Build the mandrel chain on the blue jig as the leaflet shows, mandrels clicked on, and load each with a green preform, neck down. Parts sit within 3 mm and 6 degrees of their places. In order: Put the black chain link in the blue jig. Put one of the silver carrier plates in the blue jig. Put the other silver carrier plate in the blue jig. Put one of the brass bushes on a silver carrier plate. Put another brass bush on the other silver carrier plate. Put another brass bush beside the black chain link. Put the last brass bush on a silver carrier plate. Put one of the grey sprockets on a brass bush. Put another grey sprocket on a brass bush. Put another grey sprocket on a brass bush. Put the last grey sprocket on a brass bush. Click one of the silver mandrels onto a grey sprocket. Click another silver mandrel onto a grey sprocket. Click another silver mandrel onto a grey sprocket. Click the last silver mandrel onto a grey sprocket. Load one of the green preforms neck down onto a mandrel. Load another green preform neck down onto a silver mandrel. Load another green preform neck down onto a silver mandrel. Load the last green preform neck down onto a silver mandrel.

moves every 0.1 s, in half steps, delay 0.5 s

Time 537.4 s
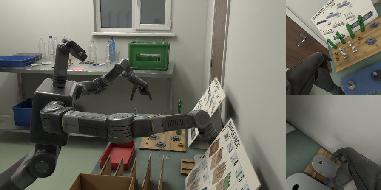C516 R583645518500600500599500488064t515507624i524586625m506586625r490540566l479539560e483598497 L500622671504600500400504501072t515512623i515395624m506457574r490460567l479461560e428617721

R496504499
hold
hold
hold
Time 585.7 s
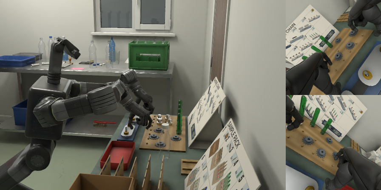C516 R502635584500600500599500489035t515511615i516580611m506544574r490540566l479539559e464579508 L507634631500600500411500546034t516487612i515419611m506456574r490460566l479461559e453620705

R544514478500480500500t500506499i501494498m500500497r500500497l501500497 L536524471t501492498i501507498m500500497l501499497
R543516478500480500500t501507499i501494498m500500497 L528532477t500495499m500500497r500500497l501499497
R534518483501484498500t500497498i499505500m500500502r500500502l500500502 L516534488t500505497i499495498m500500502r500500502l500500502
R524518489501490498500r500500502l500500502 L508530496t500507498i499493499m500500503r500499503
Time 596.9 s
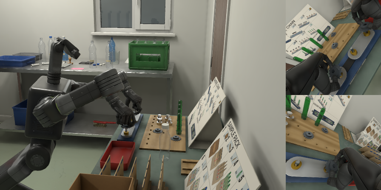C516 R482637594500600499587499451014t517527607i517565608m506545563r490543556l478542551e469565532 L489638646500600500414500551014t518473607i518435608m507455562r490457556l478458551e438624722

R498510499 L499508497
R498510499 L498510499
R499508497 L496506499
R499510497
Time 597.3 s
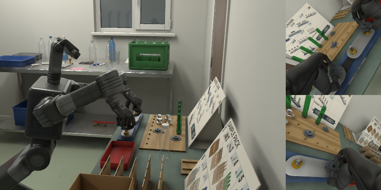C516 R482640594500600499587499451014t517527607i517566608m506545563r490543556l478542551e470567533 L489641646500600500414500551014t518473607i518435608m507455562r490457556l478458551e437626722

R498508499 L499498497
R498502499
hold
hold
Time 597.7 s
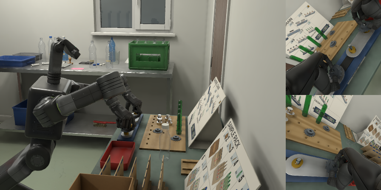C516 R482642594500600499588499452014t517527607i517566608m506545563r490543556l478542551e471568533 L489643646500600500414500551014t518473607i518435608m507455562r490457556l478458551e436627722

hold
hold
R499498497
hold
Lt499493496
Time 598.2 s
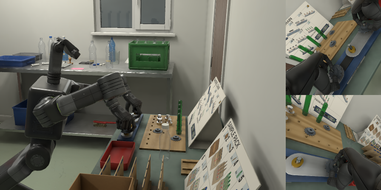C516 R482643594500600499587499452014t517527607i517566608m506545563r490543556l478542551e472569534 L489643646500600500414500551013t518473607i518435608m507455562r490457556l478458551e436627722

R499498497
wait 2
L498498499
R499500497t500503498i501495498 Lt500496498i501505498
Rt499500500i500499500 L498500499t500501500i500501500
R498502499t500499500i500501500 Li500499500
Rt500498500i500502500 Lt500502500i500498500
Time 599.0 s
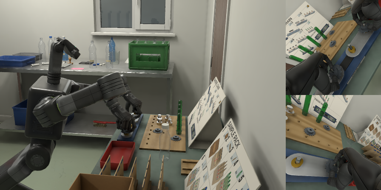C516 R482643594500600499587499452014t517527607i517566608m506545563r490543556l478542551e472569534 L489643645500600500414500551013t517473607i518435608m507455562r490457556l478458551e436627722

R498490499t500497500i500502500 L498490499t500502500i500498500
R499470497t500497500i500503500 L499470497t500503500i500497500
R511454497500494500500t499492500i499509500m500499504r500498504l500498502 L504452493500506500500t499508500i499491500m500501504r500500503l501502502
R533446495500480500500t499491501i499511500m500499506r500499504l501497503 L513446485500516500500t498509502i498489500m500502507r500501504l500501503
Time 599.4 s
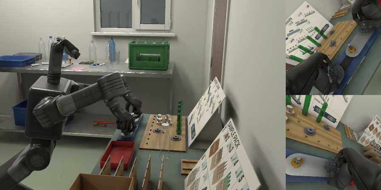C516 R482644594501600500587499451015t517526607i517566608m506545563r490543556l478542551e472569534 L489643646500600500414500551015t517474607i518434608m507455562r490457556l478458551e436627722

R560460495502468501500t499494501m500500506r500498507l501498505 L527460473500522500500t499506501m500502507r500503504l501502506
R583482494502462501500i499503500m500500506 L544480459500526500500m500500506r500502505l500501504
R594504495500460500500m500500505r500500503l500500503e496526453 L553502451500528500500m500499505r500501505l500500502
R595512496501460498500m500500504r500500502 L553512449500528500500r500499503l500500502
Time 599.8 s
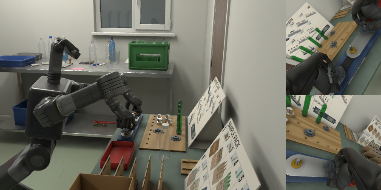C516 R482640594500600499588499452019t517523607i517569608m506545563r490543556l478542551e471568533 L489640645500600500414500551019t517477607i518431608m507455563r490457556l478458551e436626722

R594514495501462498500r500500502l500500502 L550516453500528500500r500500502
R594516495501462498500m500500501 L550516453501528498500r500500502
R594518495501460498500r500500502l500500502 L553516451501528498500l500500501
R595518496503460499500 L553516451498528499500
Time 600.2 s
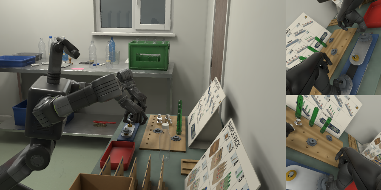C516 R498635593499600500597501476031t516515608i516579608m506544572r490541563l479539557e468570522 L498634638500600500425500566031t516485608i516421608m507457572r490460563l478460557e446623714

R595518496503462499500 L552518453498528499500
R595516498501462498500 L552518453501528498500l501501501
R586518499501464498500 L546520458501524498500
R576524498501470498500e520532523 L538522466501518498500
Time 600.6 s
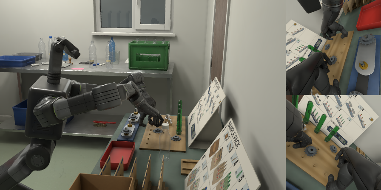C516 R518638592500600499600500503031t516515608i516579608m506544574r490541566l478539559e469577517 L509638628499600501440499580031t516485608i516421608m507456574r490460566l478460558e453623703

R554522500501480498500e513520519 L524518478498512499500
R525512501e507512511
L498500499
R497496503 L497498503501500498500
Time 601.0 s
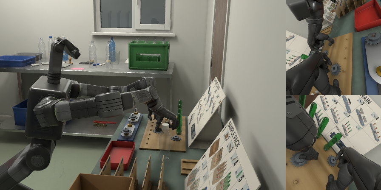C516 R537642591500600500595500530031t516515608i516579608m506544574r490541566l478539560e471584517 L520642618499600501457499590031t516485608i516421608m507456574r490460566l479461560e460622690

hold
hold
R497500501 L497498501
hold
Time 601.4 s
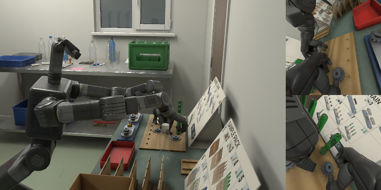C516 R545645591500600500592500538031t516515608i516579608m506544574r490541566l478539560e473587520 L523645615499600500462500592031t516485608i516421608m507456574r490460566l479461560e461623686

R495506503t501504499i501495500 L497504501t501496498i501505499
R496520505 L497518503
R496530505 L497528503t501496499
R499530504t501505499i501494499 L499530502t500496500i500505500
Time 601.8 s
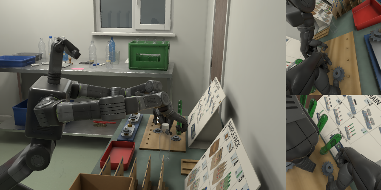C516 R545645591500600500593500538031t516515608i516579608m506544574r490541566l478539560e473587520 L523645615500600500462500593031t516485608i516421608m507456574r490460566l479461560e461623686

R497520501 L498520499i500505500
R497508501t500503500i500495500 Lt500497500i500505500
Ri500495500 Li501505500
Rt500501500i500495500 L497498501i501505500
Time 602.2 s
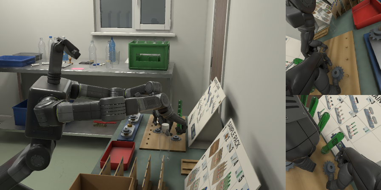C516 R545649592500600500593500538025t516519607i517574608m506544574r490541566l478539560e474589520 L523649616500600500462500592025t517481606i517426607m507456574r490460566l479461560e460625686

Rt501503500i501495500 Lt501497500i501505500
Rt501504500i500501500 Lt501496500i500499500
Rt500501499i500499499 Lt500499500i500501500
Rt500504498i501495498m500500498r500500498l501501498 Lt500497498i501505498m500500499r500500498l500499498
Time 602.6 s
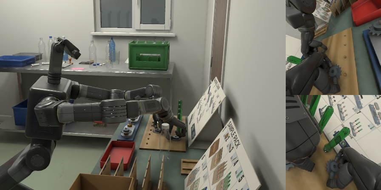C516 R545652592500600500593500538018t517523607i517568608m506544574r490541566l478539560e474590520 L523651616500600500462500592018t516477606i517432607m507456574r490460566l479461560e460626686

Rt500506498i501491497m500500497r500500497 Lt500494498i501509497m500500497r500500497l500500497
Rt500507498i501491497m500500497r500500497l501501497 Lt500494498r500500497l501500497
R497488501t500508497i502490496m500500497r500500497 L497486501t500493498i501508497m500500497r500500497l501500497
R497470501m500500497r500500497l500500498 L497468501m500500497r500500497e506478502
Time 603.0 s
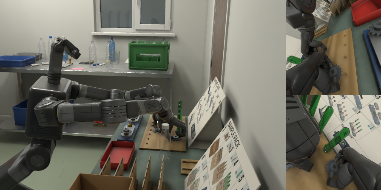C516 R545652592500600500593500538015t517525607i517566608m506544574r490541566l478539560e474590520 L523652616500600500462500592016t517475607i518433608m507456574r490460566l479461560e460626686

R487448502m500500497r500500497l500500498 L489458515500494500500t501493497i502509496m500500497r500500497l500500498
R467432506m500500497r500500497l500500498 L474464542500486500500m500500497r500500497l500500498
R441430513500498500500 L460474567500480500500t501492497i502510496m500500497l500499498
R418440521m500500497r500501497l500501498 L454476582498476499500m500500497r500499497l500499498
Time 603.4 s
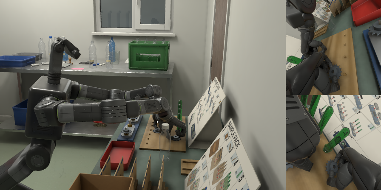C516 R545651592500600500593500538013t518526606i517565608m506544570r490541563l479540557e474590520 L523651616500600500462500592014t517474607i517435608m507456571r490460563l479461556e460626686

R405454523500498500500e479464481 L453474584500474500500m500500497e477506547
R401466524499498502500e479466485 L454470582500474500500l500499499e456496574
R399478528499498502500t499507497m500501498r499501498l500501498e486474491 L454470580500474500500m500499498r499499499l500499499
R399492536499498502500e494482500 L453472584500474500500
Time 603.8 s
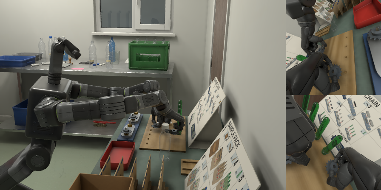C516 R539640593501600500592499538013t518527607i518565608m506544566r490541560l479540554e472584518 L519645623500600501454499589014t517474607i518435608m507456567r490460559l479460553e458624695

R402500547500496500500e501480517 L452476581499474502500
R408508555 L452480581499474502500r500499499
R410510560499498502500 L451486583499474502500
R413504563499498502500 L451488583500476500500
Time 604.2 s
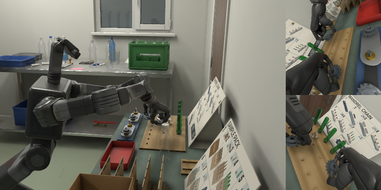C516 R519633598500600500592499539013t518527607i518565608m506544564r490542557l478541552e467577514 L510639640500600500439500579014t517474607i518435608m507456563r490459557l478459552e448624711

R421502559 L454494576500478500500
R430506550500498500500 L458500562502482501500
R450506533 L471504541501490503500
R477504514 L486500517
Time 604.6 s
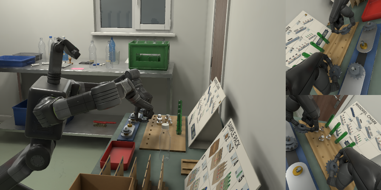C516 R500634609501600500591499541013t518527607i518565608m506545563r490542556l478542551e469573520 L500635657500600500425500566014t517474607i518435608m507455563r490458556l478459551e435622724

L497498501500500500500
hold
R499496497
hold
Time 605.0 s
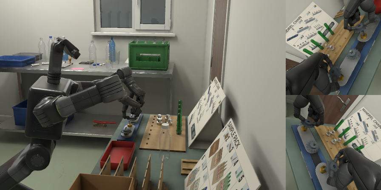C516 R487635619501600500591499542013t518527607i518565608m506545563r490542556l478542551e471571529 L493635670500600500417500556014t517474607i518435608m507455563r490458556l478459551e424622732

R498498499501494498500 L499498497500496500500
R499500497501490496500 L501498496500490500500
R499500496501490496500 L502498494502488501500
R499500497503490497500 L502498494500490500500
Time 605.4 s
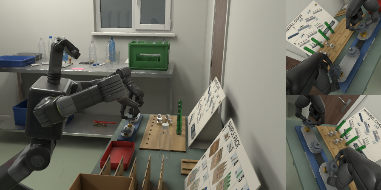C516 R486636619500600500591500542013t518527607i518565608m506545563r490542556l478542551e472571531 L492636671500600500417500556014t516474607i518435608m507455563r490458556l478459551e422621733

R499504497e499504496 L501502498500494500500
R499508497 L498506499
R498508499 L498508499
R498510499 L499510497
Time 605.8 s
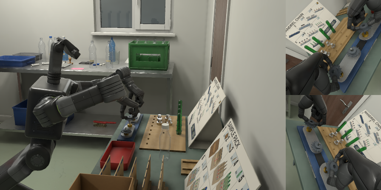C516 R486636620502600500588498547013t518527607i518565608m506545563r490542556l478542551e472571530 L492636671500600500414500551014t516474607i518435608m507455563r490458556l478459551e422621733

R499510497 L499510497
R499510497 L499508497
R499508497 L499508497
R499510497 L497510497
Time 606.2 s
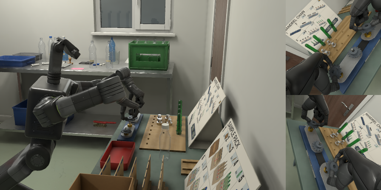C516 R486637620503600502587497549013t518527607i518565608m506545563r490542556l478542551e472572529 L493637671499600500413500549014t517474607i518435608m507455563r490458556l478459551e422622733

R499510497 L497510497
R497510497 L498508499
R496508499 L498508499
R498508499 L499508497
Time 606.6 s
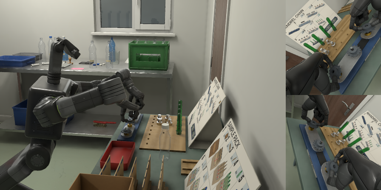C516 R486640620503600502587497549013t518527607i518565608m506545563r490542556l478542551e472573530 L493640671500600500413500549014t516474607i518435608m507455563r490458556l478459551e421623733

R499504497 L499506497
R499500497 L499500497
hold
hold
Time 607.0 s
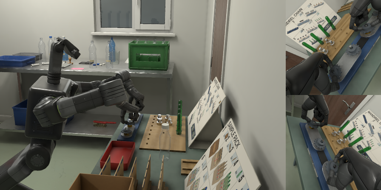C516 R486643620503600502587497549013t518527607i518565608m506545563r490542556l478542551e473575530 L493642671500600500413500549014t516474607i518435608m507455563r490458556l478459551e420624734

R499500497t499503499i500494498
Rt500501500i500499500 Lt503492496i501509496r500499499
Rt500499500i500501500
R499498497t500498500i501502500
R499480497t500497500i500502500
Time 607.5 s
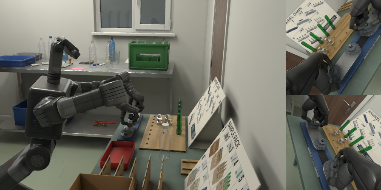C516 R486643620503600502587497549013t518527607i518565608m506545563r490542556l478542551e473575530 L493643671500600500413500549014t516474607i518435608m507455563r490458556l478459551e420624733

R502462501t500497500i500503500
R513452506t499493500i499508499m500499504r500500503l501498502
R526454512t499495500i499506499m500499506r500499504l501498503 Lt500492496
R531458516m500500506r500498507l501498506e494480513
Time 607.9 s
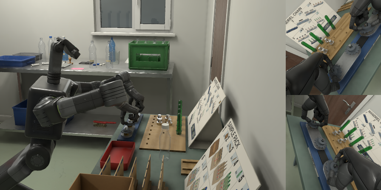C516 R486643620503600502587497549014t518527607i518566609m506545563r490542556l478542551e473576530 L493643671500600500413500549014t518474607i518435608m507455563r490457556l478459551e420624733

R527464515m500500506
R514478509m500500505r500500504l500499503
R504490501r500500502l500500502
Rm500500502r500500502l500500502
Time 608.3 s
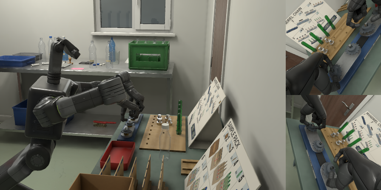C516 R488637621503600501587497549023t517520607i517573608m506544565r490542558l478541552e472572530 L493643671500600500413500549014t518474607i518434608m507455563r490457556l478459551e420624734

hold
Rr500500501
Rt500500501i499501502
Rt500496508i498507510
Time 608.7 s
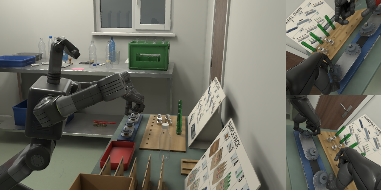C516 R492631624503600501587497549025t517519607i517575608m506544573r490540564l479539558e471570532 L493643671500600500413500549014t518474607i518434608m507455563r490457556l478459551e420624733

Rt501486515i498519516
Rt500476514i499524512
Rt499476508i501517505
Ri501511500
Rt498492499
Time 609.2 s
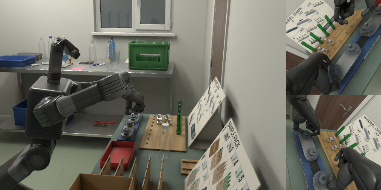C516 R492631623503600502587497549028t517518610i516577612m506544574r490540566l478539559e471570532 L493643671500600500413500549014t518474607i518434608m507455563r490457556l478459551e420624733

hold
hold
hold
R508498502500502500500t500505501i500495501
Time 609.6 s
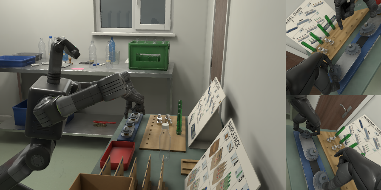C516 R492631623503600502587497549068t516491624i515604624m506544574r490540566l478539559e471570532 L493643671500600500413500549014t518474607i518434608m507455563r490457556l478459551e420624733

R517500507500504500500t500511501i500489501
R526500512500506500500t500513501i500488500
R531500516500508500500t500513500i500492499 Lt500493497
R536500519500510500500t500513500i500492499
R540502521499510502500t500513500i500488500
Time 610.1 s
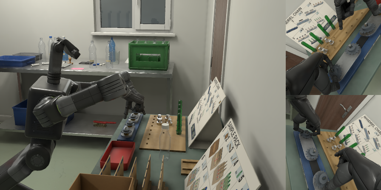C516 R493631624503600502587497549069t515489623i515602625m506544574r490540566l478539559e471570532 L493643671500600500413500549014t518474607i518434608m507455563r490457556l478459551e420624733

R542502521499510502500t500513500i500487500
R544502522500512500500t500502500i500498500
R542500521500512500500t500506500i500494500m500500499r500500499l501500499
R541500523500512500500t500501500i500496500m500500501r500500501l501500500
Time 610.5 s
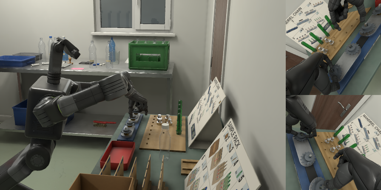C516 R499631627502600501590497544045t515506624i515588625m506544574r490540566l478539559e473571537 L493643671500600500413500549014t517474607i518435608m507455563r490457556l478459551e420624733

R542500521500510500500t500503500m500500501r500500501
R542502521500510500500t500502500i500497500
R542502521500512500500t501508499i501492499m500500498r500500498l500500499
R542502521500512500500t500501500i500499500m500500499r500500499l500500501
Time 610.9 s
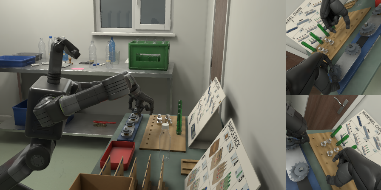C516 R508632632501600500593499537031t515515624i515578625m506544574r490540566l479539559e475573544 L493643671500600500413500549014t517474607i518435608m507455563r490457556l478459551e420624733

R540502521500510500500t500499500i500503500m500500501r500500501l500500501
R536504518500508500500i499504500m500500501r500500501
R526508512501506498500t500499500
R517510507501504498500
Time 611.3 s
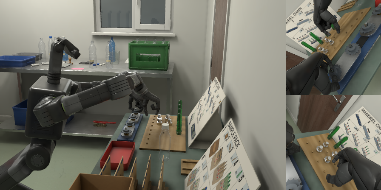C516 R517633637500600500596500529022t515520624i516571625m506544574r490540566l479539559e476575552 L493643671500600500413500549014t517474607i518435608m507455563r490457556l478459551e420624733

R508506502
R502502501500502500500
hold
hold
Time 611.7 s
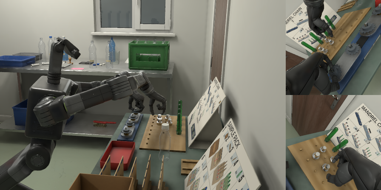C516 R524634641499600499597501524024t515520624i515573625m506544574r490540566l479539560e477577558 L493643671500600500413500549014t517474607i518435608m507455563r490457556l478459551e420624733

hold
hold
R499496497
R499496496
